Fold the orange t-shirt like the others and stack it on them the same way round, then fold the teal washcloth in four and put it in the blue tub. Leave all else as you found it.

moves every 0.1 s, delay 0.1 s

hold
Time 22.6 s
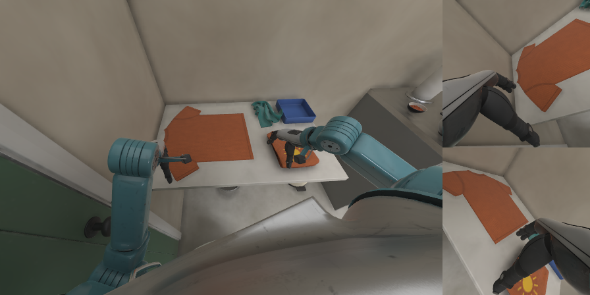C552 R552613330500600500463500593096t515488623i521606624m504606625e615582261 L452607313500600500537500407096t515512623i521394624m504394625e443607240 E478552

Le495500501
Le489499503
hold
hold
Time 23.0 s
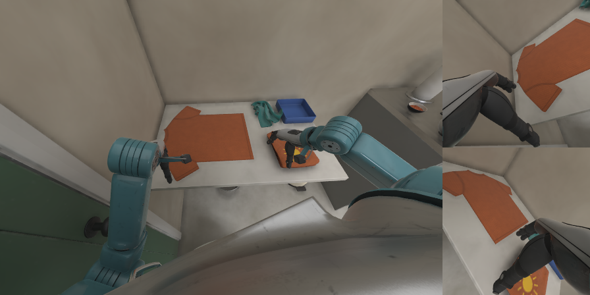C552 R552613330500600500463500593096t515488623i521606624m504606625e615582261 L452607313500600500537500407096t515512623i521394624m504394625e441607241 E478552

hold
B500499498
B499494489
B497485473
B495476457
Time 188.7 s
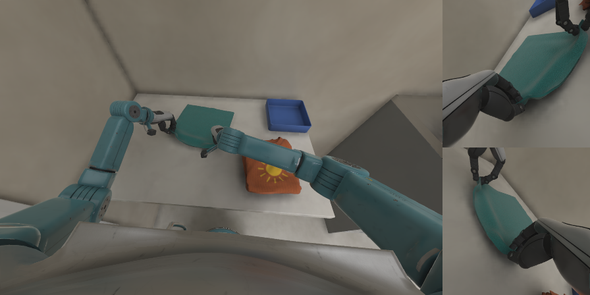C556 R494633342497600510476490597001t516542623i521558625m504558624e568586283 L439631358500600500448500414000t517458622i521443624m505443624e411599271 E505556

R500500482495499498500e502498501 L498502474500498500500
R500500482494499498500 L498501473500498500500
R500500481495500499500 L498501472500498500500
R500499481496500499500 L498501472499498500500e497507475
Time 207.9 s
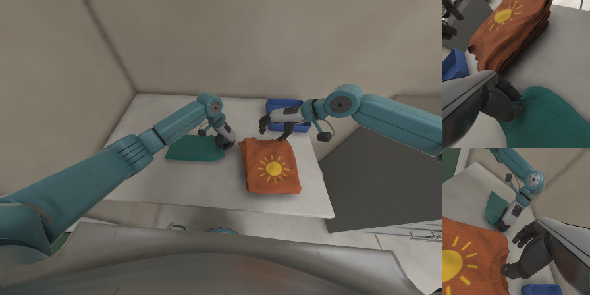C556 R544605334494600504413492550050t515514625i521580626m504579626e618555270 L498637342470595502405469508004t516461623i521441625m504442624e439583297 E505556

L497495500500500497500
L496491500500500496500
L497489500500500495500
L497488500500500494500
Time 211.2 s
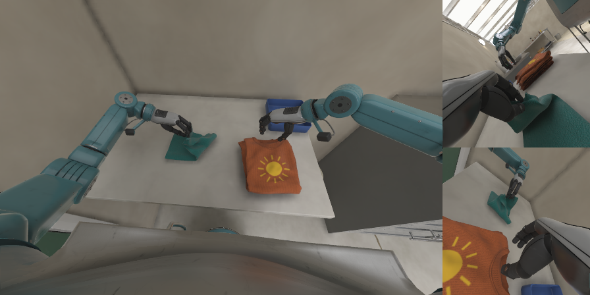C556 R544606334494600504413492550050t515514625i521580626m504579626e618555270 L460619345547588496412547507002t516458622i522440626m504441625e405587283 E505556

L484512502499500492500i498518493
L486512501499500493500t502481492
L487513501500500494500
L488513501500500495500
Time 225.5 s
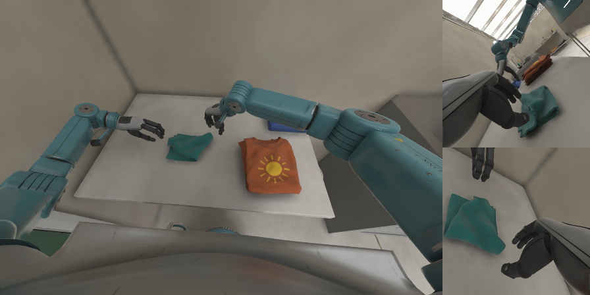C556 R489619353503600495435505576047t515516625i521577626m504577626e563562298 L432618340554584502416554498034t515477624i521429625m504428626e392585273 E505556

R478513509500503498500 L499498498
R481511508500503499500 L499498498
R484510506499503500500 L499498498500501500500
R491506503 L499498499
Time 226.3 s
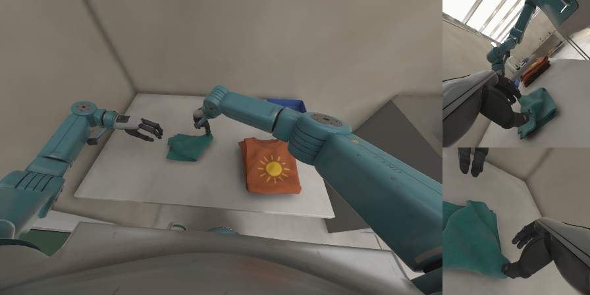C556 R479625357505600493440508579047t515516625i521577626m504577626e548564297 L432617339553585501415553500034t515477624i521429625m504428626e391584274 E505556

R500503501
R500506501
R499508501
R499509502
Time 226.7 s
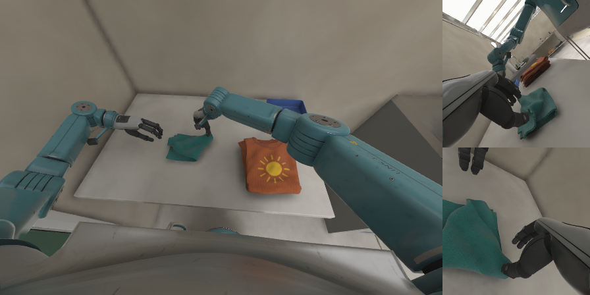C556 R479627357504600493440508579047t515516625i521577626m504577626e548564297 L432617339553585501415553500034t515477624i521429625m504428626e391584274 E505556

R499510502
R500511501
R500511501
R500511501
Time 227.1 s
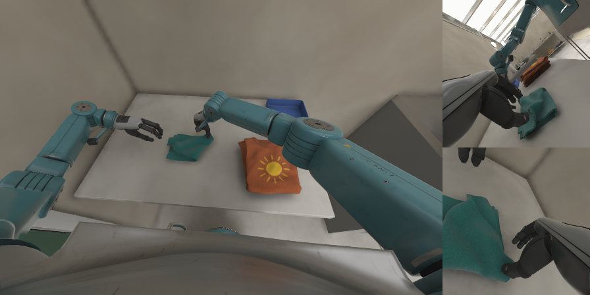C556 R479632358505600493440508579047t515516625i521577626m504577626e545566295 L432617339553585501415553500034t515477624i521429625m504428626e391584274 E505556

R499509501
R499507501t500502500i500498500m500498500
R500504500500500499500t501504499i500497499
Rt500502500i500497500m500498500
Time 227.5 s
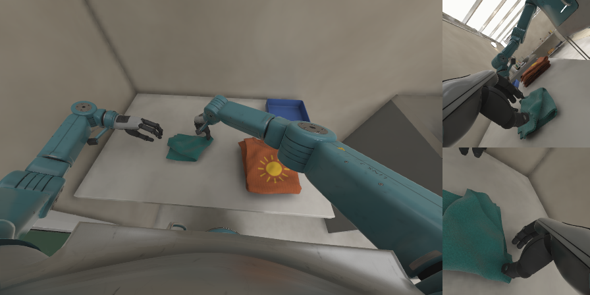C556 R478635358505600493440508579043t515517624i521576625m504576626e543567294 L432617339553585501415553500034t515477624i521429625m504428626e391584274 E505556

Rt500503500i500497500
R500500500499500500500t500508499i500494499m500497499
R501500500t500503500i500498500m500496500
R501500499499500499500t500506499i500496499m500497499
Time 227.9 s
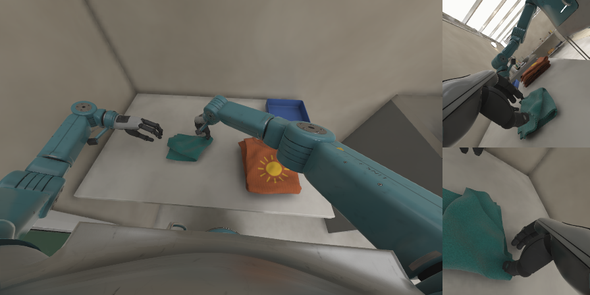C556 R479635358505600492440509579033t515523624i521571625m504573625e542567294 L432617339553585501415553500034t515477624i521429625m504428626e391584274 E505556

Rt500500501i500500501m500499500
R500500499499500499500t500501500i500499500m500499500
Rt501509498i500495499m500496499
R500500500499500499500t500504500i500496500m500496500
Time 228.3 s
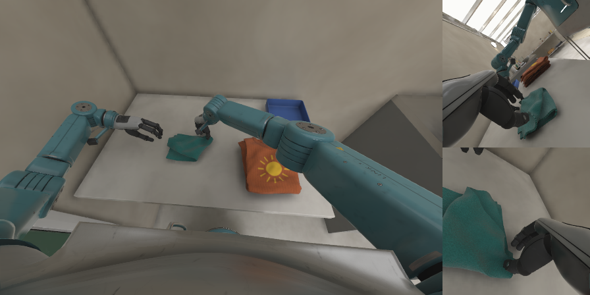C556 R479635357507599491440511579031t515524624i521570625m504571625e542567295 L432617339553585501415553500034t515477624i521429625m504428626e391584274 E505556

R500500500499500499500m500496501
R500500499499500499500t499500501i500498501m500497501
R501500499499500499500t500499500i500499500m500500501
R501500500499500499500t500507498i500495499m500498499
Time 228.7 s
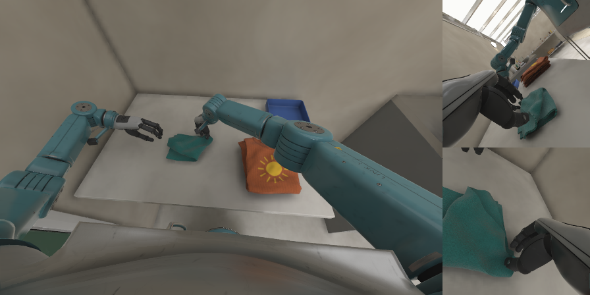C556 R479635357508599490440513579022t515528624i521566626m504567625e541567294 L432617339553585501415553500034t515477624i521429625m504428626e391584274 E505556

Rt500501500i500499500m500497500
Rt500503499i500497499m500498499
Rt501508498i500494498m500497499
Rt500499501i500501500m500499500
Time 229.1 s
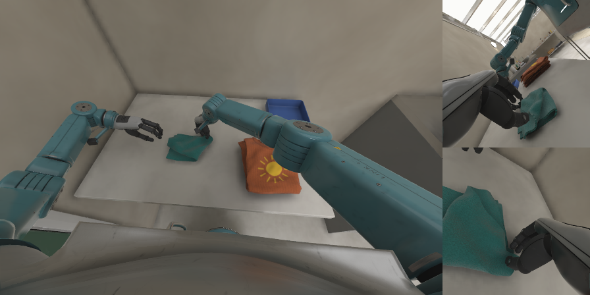C556 R479635357509599489440514579016t515532623i521562625m504564625e540566294 L432617339553585501415553500034t515477624i521429625m504428626e391584274 E505556

Rt500499500i500501500
Rt499495502i500504502m500501501
Ri500502501
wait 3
R500501499
R501502499t500502500
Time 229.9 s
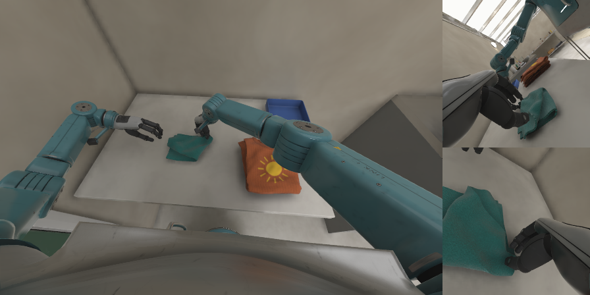C556 R479635357509599489440514579019t515530625i521564625m504564625e540566294 L432617339553585501415553500034t515477624i521429625m504428626e391584274 E505556

R501502499t500501500i500498500m500498500
R501502499
R501502499
hold
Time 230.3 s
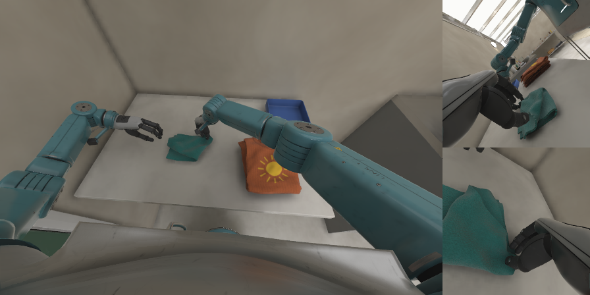C556 R479635357509599489440514579016t515531625i521562625m504562625e540567294 L432617339553585501415553500034t515477624i521429625m504428626e391584274 E505556

hold
Rt500501500
Rt500506498i500497499m500498499
Rt501510497i500494498m500497499
Rt501511497i500493498m500496499
Rt501510497i500493498m500496499
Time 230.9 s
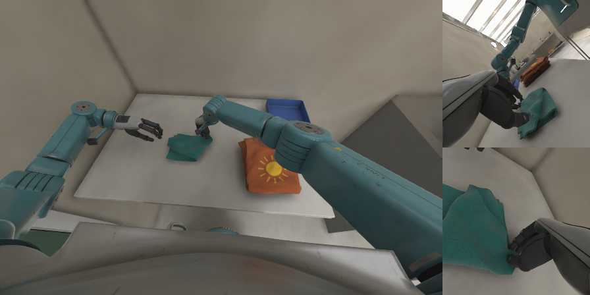C556 R480636357509599489440514579007t515537623i521558624m504560625e541567294 L432617339553585501415553500034t515477624i521429625m504428626e391584274 E505556

Rt502516494i499490496m500495498
Rt502518493i499488496m500494498
R501500499t502518492i499487495m500495498
Rt502519492i499486495m500495498
Rm500495498
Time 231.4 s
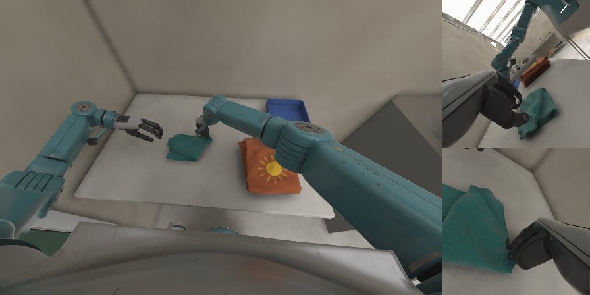C556 R480636356509599489440514579000t515541622i521557624m504556624e541567294 L432617339553585501415553500034t515477624i521429625m504428626e391584274 E505556

hold
Rt503520491i500485494m501494498
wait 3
Rt502521491i498485494
Rm500494497
hold
Ri500484494
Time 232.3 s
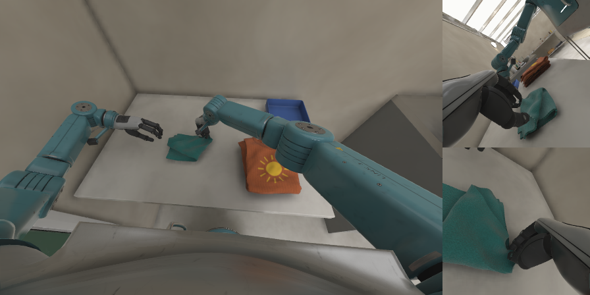C556 R480636356509599489440514579000t515541623i520556625m504555624e541567294 L432617339553585501415553500034t515477624i521429625m504428626e391584274 E505556

hold
Rt503522490
Rm500494497
R500499500
R500497499501499501500
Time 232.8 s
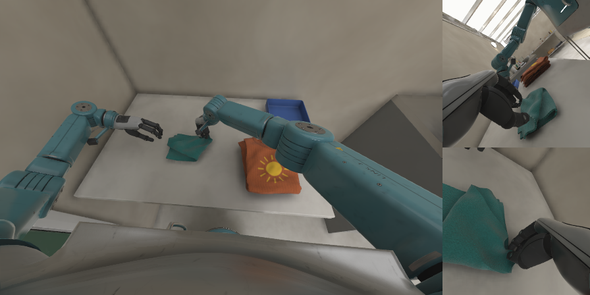C556 R480636356509599489440514579000t517540623i523556625m504554624e541567294 L432617339553585501415553500034t515477624i521429625m504428626e391584274 E505556

R499494499503499503500
R499492498505499504500e518499504
R499491498505499504500i497484493e519499503
R498490498506499505500e519500503
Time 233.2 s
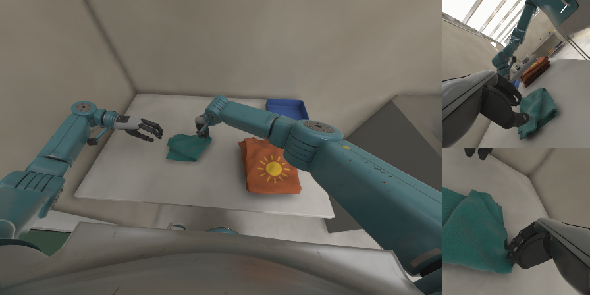C556 R479632356504600495438506578000t517540623i523556625m504553624e548567296 L432617339553585501415553500034t515477624i521429625m504428626e391584274 E505556

R498491498505499505500
R499491498504498504500
R499493498503499503500
hold
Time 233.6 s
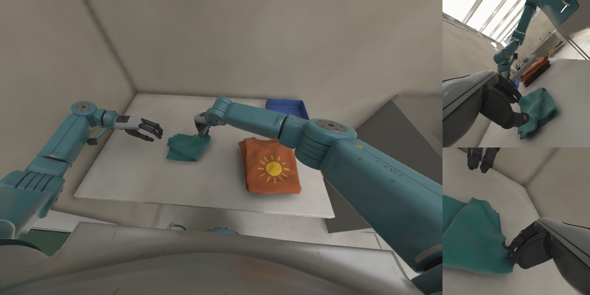C556 R478629355499600501437498577000t516541623i522556625m504553624e553567296 L432617339553585501415553500034t515477624i521429625m504428626e391584274 E505556

hold
R500500500
hold
R500499500501499500500
R498495499502497501500
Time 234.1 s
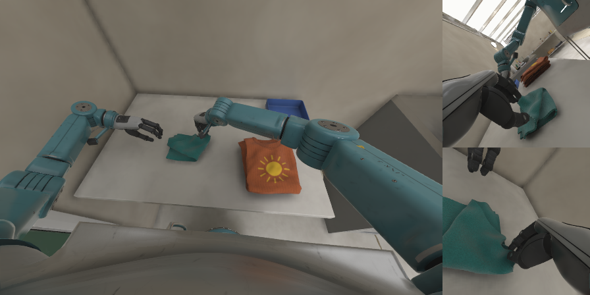C556 R478628355498600502437497577000t516541623i522556625m504553624e555567296 L432617339553585501415553500034t515477624i521429625m504428626e391584274 E505556

R496491498503496503500
R495488498504495504500
R494488498505494504500
R492490497505493505500
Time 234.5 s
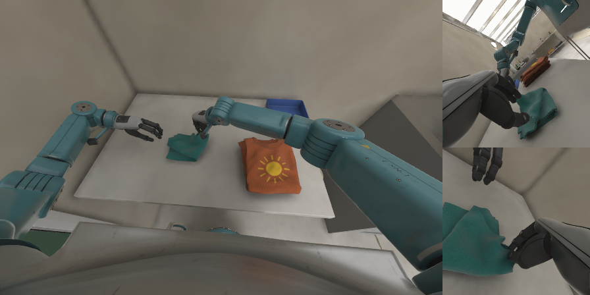C556 R476624355493599508431489572000t516541623i522556625m504553623e558567296 L432617339553585501415553500034t515477624i521429625m504428626e391584274 E505556

R491493497505492506500
R490497497505492506500
R490499497505491507500
R491501497504491507500
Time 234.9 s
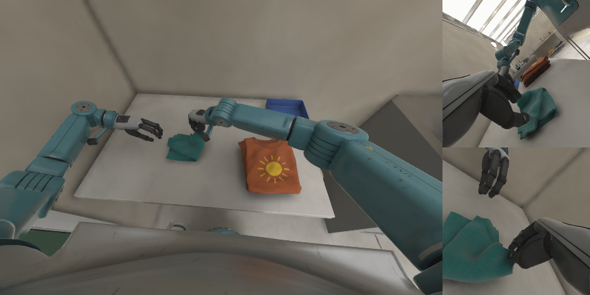C556 R472622354484598513426479563000t517541623i522556625m504553623e559568296 L432617339553585501415553500034t515477624i521429625m504428626e391584274 E505556

R491501497504491507500
R490501498504491506500
R491501498504492506500
R491500498504492506500
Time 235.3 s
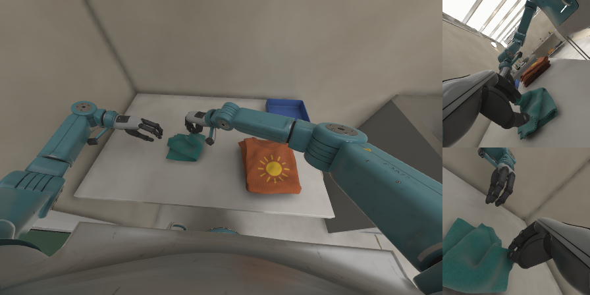C556 R467622353471594517420467550000t517541623i522556625m504553623e560569295 L432617339553585501415553500034t515477624i521429625m504428626e391584274 E505556

R492500499503493505500
R493500500503495504500
R495500500503496503500e497499501
Re498498501
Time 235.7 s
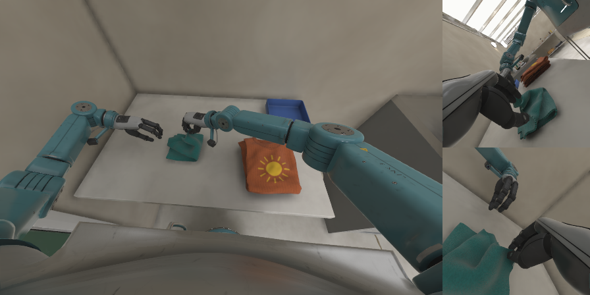C556 R464622352465592518419460542000t517541623i522556625m504553623e558569295 L432617339553585501415553500034t515477624i521429625m504428626e391584274 E505556

hold
hold
hold
R503500500
R506499501499501500500
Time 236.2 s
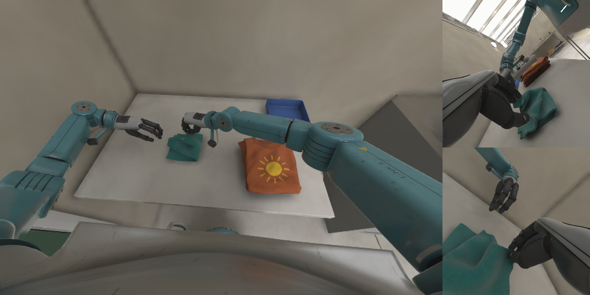C556 R464622353464591519418459541000t517541623i522556625m504553623e558569296 L432617339553585501415553500034t515477624i521429625m504428626e391584274 E505556

R510498502499502500500
R512498503500503499500
R513498503500503499500
R513498503500503499500
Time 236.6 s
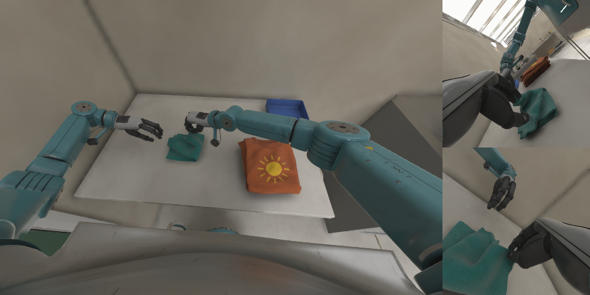C556 R468621353465592519420460544000t517541623i522556625m504553623e562568296 L432617339553585501415553500034t515477624i521429625m504428626e391584274 E505556

R514498503499503499500
R514497503499502499500
R514497503500502499500
R512498503500503499500
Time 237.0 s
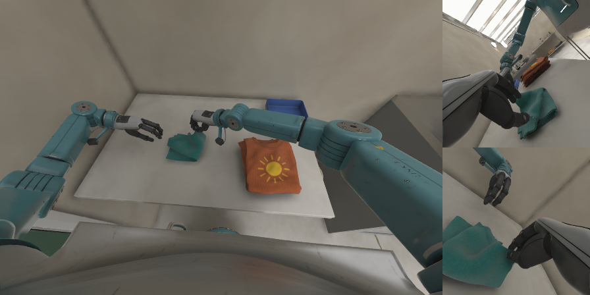C556 R474620355467592520421462547000t517541623i522556625m504553623e567567295 L432617339553585501415553500034t515477624i521429625m504428626e391584274 E505556

R510499502
R508499502500501500500
R505499501500501500500
hold
